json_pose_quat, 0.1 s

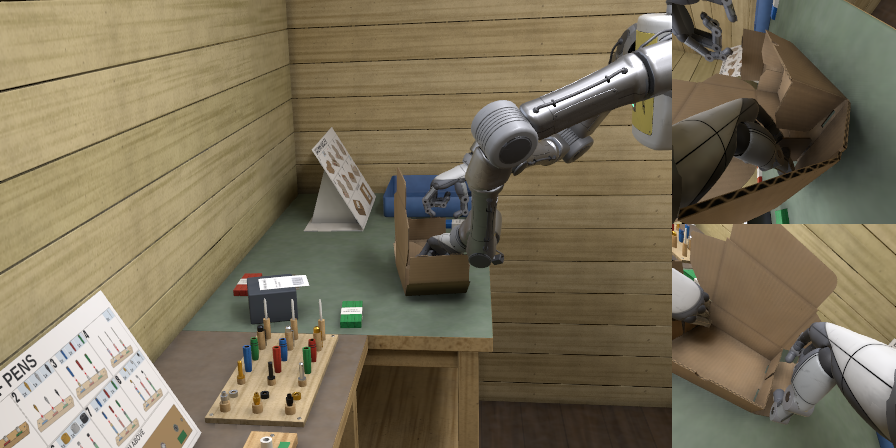R 577 -180 136, 12 3 -99, 98 17 12, 30, tips 14 18 122, 16 82 123, 7 47 80, -11 44 72. L 625 46 39, 63 15 -76, -29 95 -5, 0, tips 19 -45 121, 19 -59 123, 7 -48 68, -11 -47 60. Base. Camera 500 1900 720, 17 -95 -27, -99 -16 -5
{"right": {"position": [0.577, -0.180, 0.136], "rotation": [0.036, 0.643, 0.763, 0.051], "gripper": 0.030, "thumb": [0.014, 0.018, 0.122], "index": [0.016, 0.082, 0.123], "middle": [0.007, 0.047, 0.080], "ring": [-0.011, 0.044, 0.072]}, "left": {"position": [0.625, 0.046, 0.039], "rotation": [0.345, -0.149, 0.927, 0.028], "gripper": 0.000, "thumb": [0.019, -0.045, 0.121], "index": [0.019, -0.059, 0.123], "middle": [0.007, -0.048, 0.068], "ring": [-0.011, -0.047, 0.060]}, "base": [0.000, 0.000, 0.000]}

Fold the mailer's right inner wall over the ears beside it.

{"right": {"position": [0.568, -0.237, 0.152], "rotation": [0.053, 0.678, 0.730, 0.071], "gripper": 0.029, "thumb": [0.014, 0.019, 0.122], "ring": [-0.011, 0.043, 0.072]}, "left": {"position": [0.625, 0.047, 0.035], "rotation": [0.342, -0.148, 0.927, 0.029], "thumb": [0.019, -0.064, 0.113], "index": [0.024, -0.037, 0.109], "ring": [-0.011, -0.046, 0.060]}}
